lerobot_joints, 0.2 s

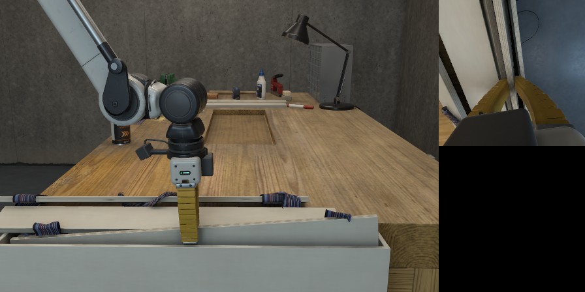R joints 8 57 147 2 89 -10, 635 -79 101, 2 4 -100, 3 -100 -4, 9. Torso joints 151. Camera 723 -872 478, -4 97 -24, 100 4 0
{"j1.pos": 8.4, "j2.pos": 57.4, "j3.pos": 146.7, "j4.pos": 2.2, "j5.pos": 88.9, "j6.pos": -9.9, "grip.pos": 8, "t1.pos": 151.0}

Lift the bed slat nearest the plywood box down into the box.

{"j1.pos": 8.5, "j2.pos": 56.8, "j3.pos": 146.5, "j4.pos": 2.3, "j5.pos": 88.7, "j6.pos": -10.7, "grip.pos": 3, "t1.pos": 151.3}
